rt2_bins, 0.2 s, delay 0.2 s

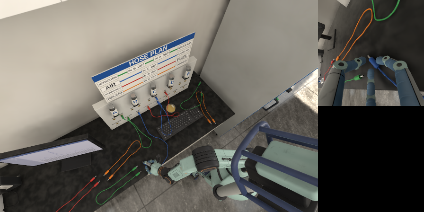R 306 523 32, 65 39 -65, -55 -34 -76, 29, tips 0 -22 146, 19 11 147, -20 11 147. Base. Camera 164 519 1216, 39 -25 -89, -53 -85 1

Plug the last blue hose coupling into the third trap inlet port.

0 128 128 123 128 128 128 206 128 128 128 127 127 128 129 127 128 128 128 128
